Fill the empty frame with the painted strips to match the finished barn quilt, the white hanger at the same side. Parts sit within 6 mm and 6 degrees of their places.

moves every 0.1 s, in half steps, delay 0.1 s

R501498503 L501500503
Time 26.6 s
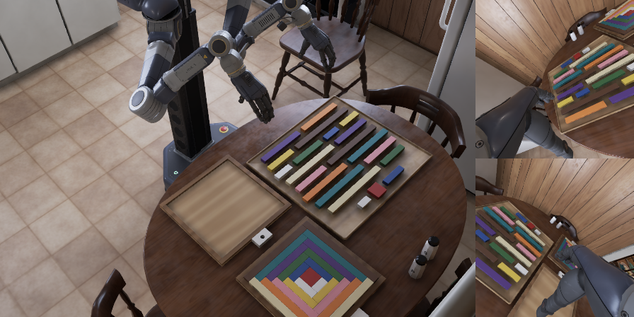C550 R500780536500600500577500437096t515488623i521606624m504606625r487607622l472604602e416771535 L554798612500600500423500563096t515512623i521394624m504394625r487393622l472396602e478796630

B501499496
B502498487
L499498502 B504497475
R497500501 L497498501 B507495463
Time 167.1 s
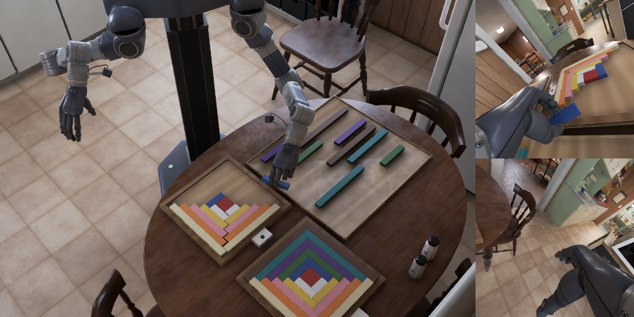C550 R360793536500600500472500404096t515488623i521606624m504606625r487607622l472604602e322784608 L510841510482596477543529586018t515470624i524437626m506436625r490457556l478458551e533827615

L395502488490534501500e500492471
L402502488490532501500
L413504493492530502500
L430508494494524501500
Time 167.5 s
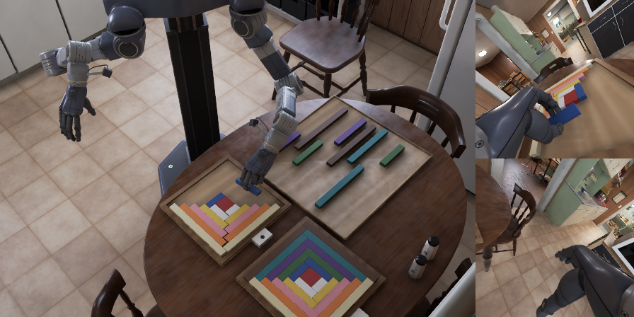C550 R360793536500600500472500404096t515488623i521606624m504606625r487607622l472604602e322784608 L488842508476594476562534571018t515470624i524437626m506436625r490457556l478458551e532826609

L447512496494516501500
L468514498497510501500
L486514500499506502500
Lt502482494m500507497
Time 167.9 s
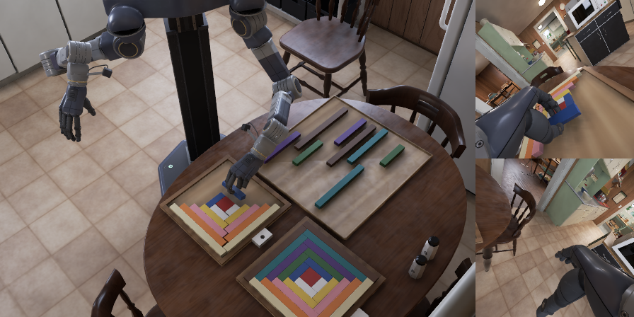C550 R360793536500600500472500404096t515488623i521606624m504606625r487607622l472604602e322784608 L480845507474594476568535564018t515470624i524437626m506436625r490457556l478458551e530825606

hold
hold
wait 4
L506498499501496498500
L508498496501494498500
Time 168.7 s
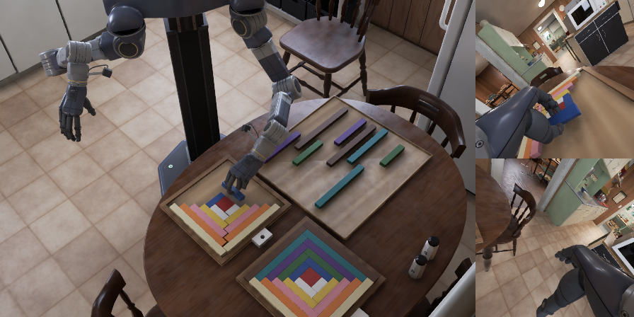C550 R360793536500600500472500404096t515488623i521606624m504606625r487607622l472604602e322784608 L480845507474593476568536564019t515470624i524437626m507436625r490457556l478458551e530826606

L503510495
L501522496
L498524496
L498518496t501486496i499508498m499506498
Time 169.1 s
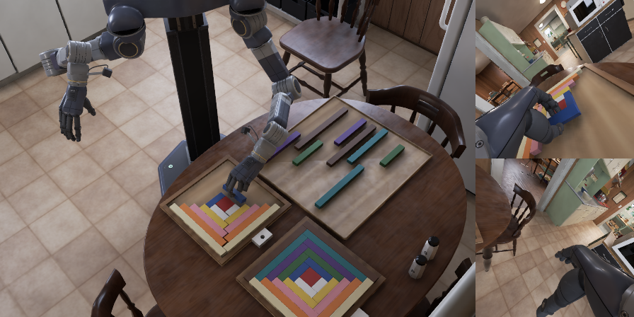C550 R360793536500600500472500404096t515488623i521606624m504606625r487607622l472604602e322784608 L481848505475594476567535566019t515470624i524437626m507436625r490457556l478458551e529826606

L499512497t500495499i500503499m500502499
L501506498t500501500i500499500m500499500
Lt500502500i500498500m500498500
Lt500503500i500497500m500497500
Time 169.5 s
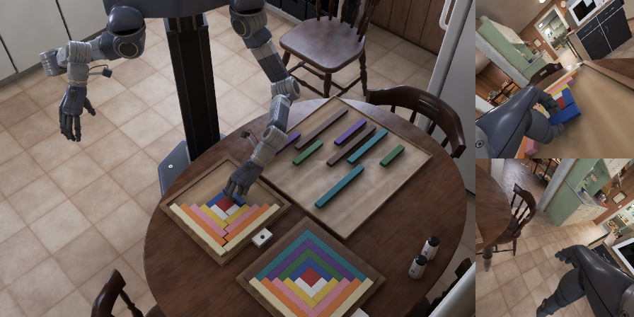C550 R360793536500600500472500404096t515488623i521606624m504606625r487607622l472604602e322784608 L481851504475594476567535566022t515472624i524436626m507435625r490457556l478458551e529826605

Lt500503500i500497500m500497500
Lt500502500i500497500
Li500497500r500501502l500501501
Li500499500r500502506l501502505
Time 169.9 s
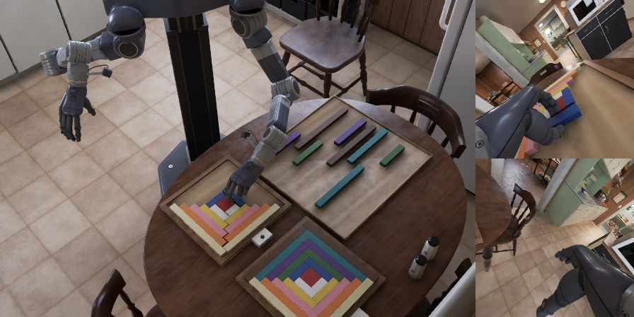C550 R360793536500600500472500404096t515488623i521606624m504606625r487607622l472604602e322784608 L481851504475594476567535566028t515475624i524432626m507432625r490457556l478458551e529826605

L495500497r500501504l500501503
L491500492r501503504l501502503
L491498492r501502504l501501504
L493498496
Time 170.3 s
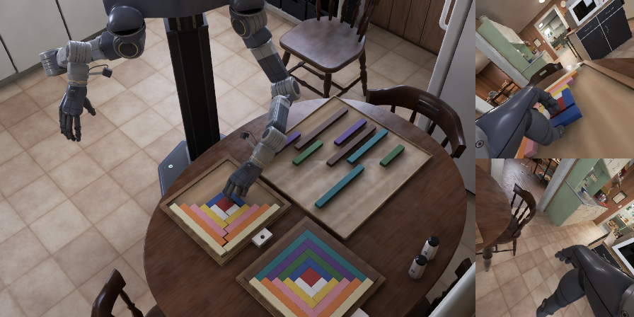C550 R360793536500600500472500404096t515488623i521606624m504606625r487607622l472604602e322784608 L479851503475594476567535566028t515475624i524431626m507432625r490460561l478461555e529825604

L497498498r500500502
Lr499499501l500500501
L502492504r499499501l500500501
L506486506t500502500i500498500m500498500r500499501
